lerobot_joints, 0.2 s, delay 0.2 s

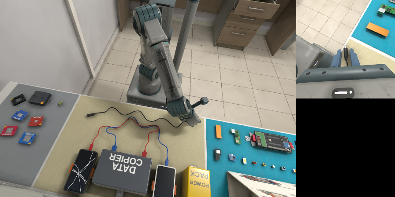R joints 25 13 57 118 30 62 -111, 336 277 19, -36 49 -80, 81 58 -1, 23. Torso joints 292. Base. Camera 753 95 700, -56 -7 -82, -21 98 6
{"j1.pos": 25.5, "j2.pos": 12.7, "j3.pos": 56.9, "j4.pos": 118.4, "j5.pos": 30.1, "j6.pos": 61.8, "j7.pos": -110.6, "grip.pos": 21, "t1.pos": 292.2, "forward.pos": 0.0, "left.pos": 0.0, "turn_left.pos": 0.0}

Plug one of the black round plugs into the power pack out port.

{"j1.pos": 25.1, "j2.pos": 13.3, "j3.pos": 56.7, "j4.pos": 118.8, "j5.pos": 29.8, "j6.pos": 60.6, "j7.pos": -110.8, "grip.pos": 21, "t1.pos": 292.0, "forward.pos": 0.0, "left.pos": 0.0, "turn_left.pos": 0.0}
